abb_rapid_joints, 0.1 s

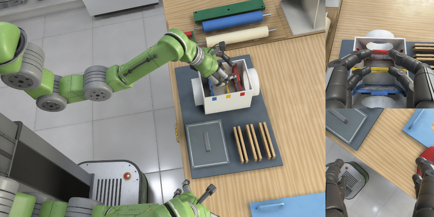R joints 7 9 80 39 131 158 163, 586 -182 159, 20 28 -94, 68 -73 -7, 126, tips 18 -74 147, 18 74 147, -18 74 147, -18 -74 147. L joints 5 3 81 39 30 -100 123, 697 254 166, 64 7 -76, 12 -99 0, 30, tips 18 23 147, 18 -23 147, -18 -24 146, -18 24 147. Torso joints 666. Base. Camera 622 -341 1064, -14 46 -88, 99 1 -16
T_ROB_R: MoveAbsJ [6.9,8.7,80.1,39.0,131.2,157.7,162.6], vmax, fine, tool0;
T_ROB_R: g_MoveTo 126.1;
T_ROB_R: Set_thumb [18.4,-73.8,146.7];
T_ROB_R: Set_index [18.4,73.7,146.7];
T_ROB_R: Set_middle [-18.4,73.7,146.7];
T_ROB_R: Set_ring [-18.4,-73.6,146.7];
T_ROB_L: MoveAbsJ [4.8,3.3,80.6,39.4,29.5,-100.0,122.8], vmax, fine, tool0;
T_ROB_L: g_MoveTo 30.0;
T_ROB_L: Set_thumb [18.4,23.2,146.8];
T_ROB_L: Set_index [18.4,-22.8,146.5];
T_ROB_L: Set_middle [-18.4,-23.8,146.5];
T_ROB_L: Set_ring [-18.4,23.9,146.6];
Set_torso [665.5];
Set_base [0.0,0.0,0.0];

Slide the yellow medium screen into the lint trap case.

T_ROB_R: MoveAbsJ [6.8,8.8,79.8,39.0,131.2,157.6,162.6], vmax, fine, tool0;
T_ROB_L: MoveAbsJ [4.7,1.6,79.1,40.4,28.2,-97.0,121.6], vmax, fine, tool0;
T_ROB_L: g_MoveTo 31.7;
T_ROB_L: Set_thumb [18.4,24.8,146.8];
T_ROB_L: Set_index [18.4,-24.4,146.6];
T_ROB_L: Set_middle [-18.4,-16.9,145.0];
T_ROB_L: Set_ring [-18.4,15.6,144.7];
Set_base [-0.1,-0.1,0.0];
